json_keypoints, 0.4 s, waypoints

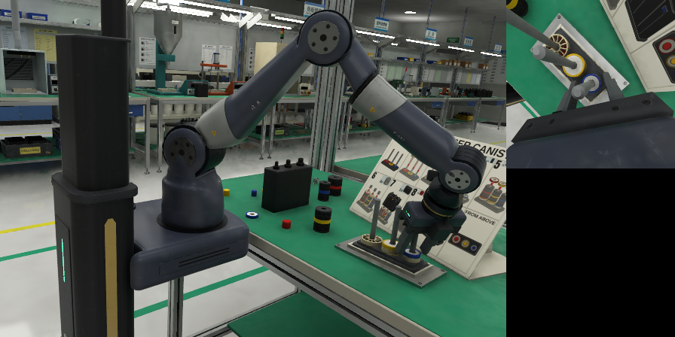R 370 -385 54, 22 38 -90, 86 -50 0, 48. Base. Camera -428 -757 413, 64 73 -25, 76 -64 7
{"arm": {"points": [343.2, -430.4, 161.6, 340.4, -368.1, 53.7, 398.9, -402.2, 53.7]}, "base": [0.0, 0.0, 0.000]}

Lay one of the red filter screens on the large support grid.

{"arm": {"points": [343.3, -430.8, 184.8, 340.6, -368.5, 76.9, 399.1, -402.6, 77.0]}, "base": [0.1, -0.1, 0.000]}
